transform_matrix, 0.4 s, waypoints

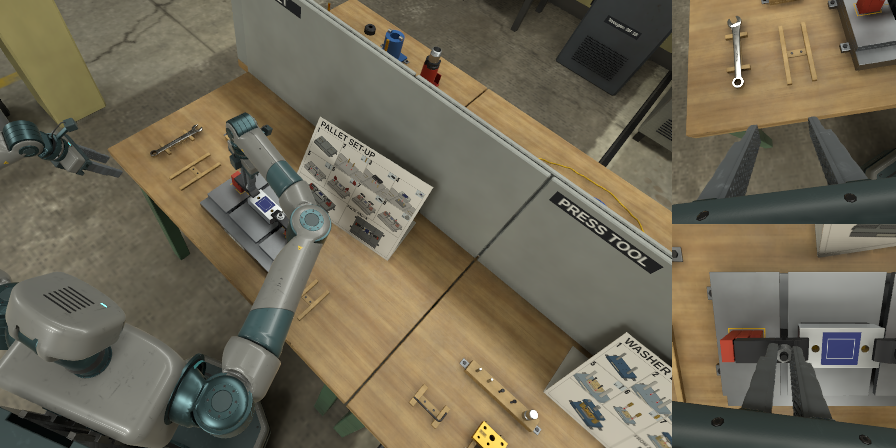R 701 38 116, 0 0 -100, -54 -84 0, 16. L 554 416 181, 48 -22 -85, -42 -91 0, 60. Base. Camera 25 -387 1239, 50 9 -86, 34 -93 10
right matrix: 0.843 -0.537 0.002 0.701 -0.537 -0.843 0.001 0.038 0.001 -0.002 -1.000 0.116; gripper: 0.016
left matrix: 0.769 -0.419 0.482 0.554 -0.354 -0.908 -0.225 0.416 0.531 0.002 -0.847 0.181; gripper: 0.060
base: 0.000 0.000 0.000

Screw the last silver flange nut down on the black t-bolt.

right matrix: 0.791 -0.612 0.001 0.702 -0.612 -0.791 0.000 0.038 0.001 0.000 -1.000 0.117; gripper: 0.000
left matrix: 0.769 -0.419 0.482 0.553 -0.355 -0.908 -0.224 0.416 0.531 0.001 -0.847 0.181
